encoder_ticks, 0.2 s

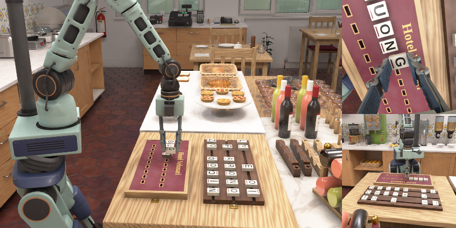R joints 26 24 17 125 -13 32 -72, 410 -77 67, 0 0 -100, 96 -30 0, 35. Torso joints 403. Base. Camera 131 -1329 629, 21 92 -33, 97 -22 -1
2343,2323,2238,3469,1900,2418,1224,35,403,0,0,2048

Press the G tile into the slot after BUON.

2342,2330,2229,3494,1890,2388,1230,26,403,0,0,2048
